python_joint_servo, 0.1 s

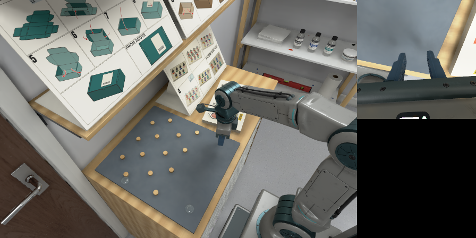R joints -4 -4 -24 120 -2 64 -41, 383 -126 62, 0 -1 -100, 38 -93 1, 37. Torso joints 335. Base. Camera 219 368 763, 38 -53 -76, -83 -56 -4
arm.servo_j([-0.070, -0.065, -0.420, 2.090, -0.035, 1.108, -0.723])
arm.gripper.move(0.037)
torso.move(0.335)
base.move(0.000, 0.000, 0.000)

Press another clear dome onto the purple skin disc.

arm.servo_j([-0.140, -0.125, -0.317, 2.153, -0.043, 1.110, -0.546])
